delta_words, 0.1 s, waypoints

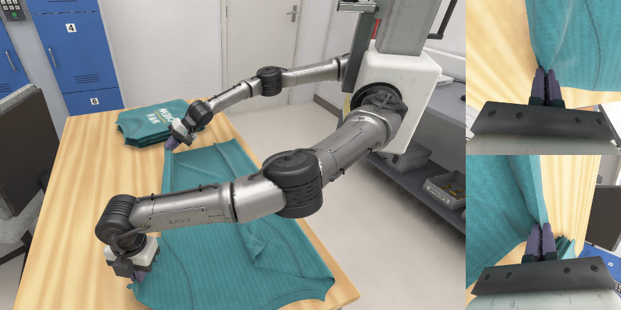R -237 559 837, -69 67 -27, -63 -74 -24, 4. L -209 565 336, 0 100 0, 99 0 -16, 4. Base. Camera 622, 0 58 81, 100 0 0

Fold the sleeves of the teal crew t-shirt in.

R right 0 tipaway 0 close 4 L right 4 up 11 cw 2 open 1 B500500500
